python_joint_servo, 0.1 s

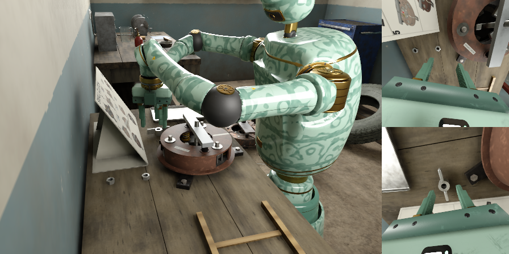R joints 108 39 -110 97 -113 87 17, 531 -198 73, 1 0 -100, -26 97 0, 52. L joints 101 23 -77 86 135 -129 8, 548 104 198, -1 0 -100, -98 18 1, 56. Torso joints 246. Base. Camera 530 916 582, -11 -89 -44, -99 11 2
right.servo_j([1.880, 0.676, -1.912, 1.691, -1.971, 1.521, 0.292])
right.gripper.move(0.052)
left.servo_j([1.761, 0.406, -1.344, 1.498, 2.351, -2.250, 0.138])
left.gripper.move(0.056)
torso.move(0.246)
base.move(0.000, 0.000, 0.000)

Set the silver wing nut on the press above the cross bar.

right.servo_j([1.878, 0.675, -1.912, 1.686, -1.971, 1.519, 0.289])
left.servo_j([1.761, 0.406, -1.345, 1.501, 2.348, -2.248, 0.142])
